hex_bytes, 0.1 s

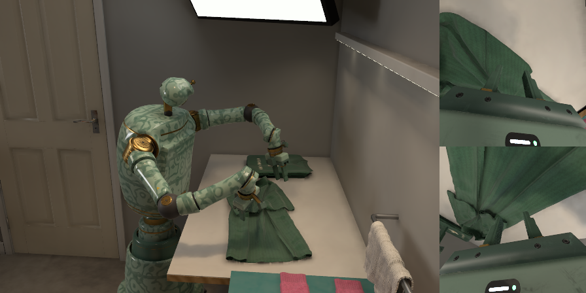R 98 782 1449, 4 90 44, -61 37 -70, 43. L 278 771 1763, 24 97 -8, 57 -20 -80, 44. Base. Camera 1708, 0 33 94, 100 1 0

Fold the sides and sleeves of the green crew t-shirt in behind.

7BC7DE8668487DB72F9B97D384C8558098348C99A0800800800
